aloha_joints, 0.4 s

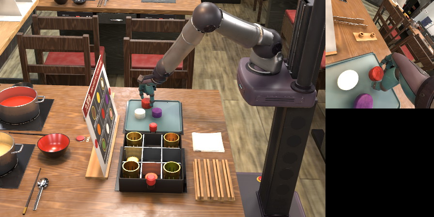R joints -33 62 -40 109 3 2 68, 529 -81 42, 0 0 -100, 58 -82 0, 39, tips 15 10 125, 15 83 125, 6 44 74, -10 40 66, -22 39 60. Torso joints 699. Base. Camera 473 1589 1060, -1 -84 -54, -100 -1 3
[-0.577, 1.085, -0.695, 1.901, 0.045, 0.032, 1.192, 0.40, 0.015, 0.010, 0.125, 0.015, 0.083, 0.125, 0.006, 0.044, 0.074, -0.010, 0.040, 0.066, -0.022, 0.039, 0.060, 0.699, 0.000, 0.000, 0.000]

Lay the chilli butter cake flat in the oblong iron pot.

[-0.588, 1.096, -0.703, 1.902, 0.051, 0.026, 1.198, 0.35, 0.015, 0.013, 0.125, 0.015, 0.078, 0.125, 0.006, 0.044, 0.074, -0.010, 0.040, 0.066, -0.021, 0.039, 0.059, 0.699, 0.000, 0.000, 0.000]
